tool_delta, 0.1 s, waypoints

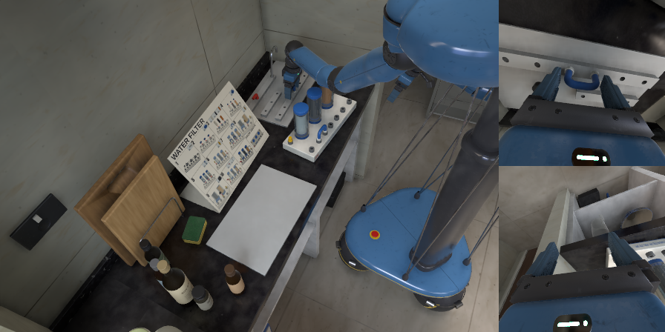R 460 1120 1193, -23 95 18, -62 0 -79, 94. L 35 1168 1318, -9 100 4, -47 0 -88, 75. Base. Camera 1988, -11 79 61, 99 13 0

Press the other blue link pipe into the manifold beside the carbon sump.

R500500500 L501500506500500500460 B500500500
